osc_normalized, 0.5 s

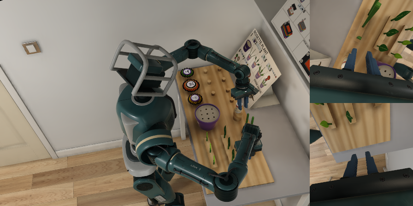R 448 -210 222, 0 0 -100, 100 -1 0, 22. L 531 84 222, 3 -27 -96, -97 -24 4, 25. Base. Camera 49 -960 1609, 2 65 -76, 98 -15 -10

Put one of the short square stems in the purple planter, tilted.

[0.000, 0.000, 0.000, 0.000, 0.000, 0.000, 0.60, 0.105, -0.111, -0.017, -0.004, -0.058, -0.342, 0.55, 0.000, 0.000, 0.000]
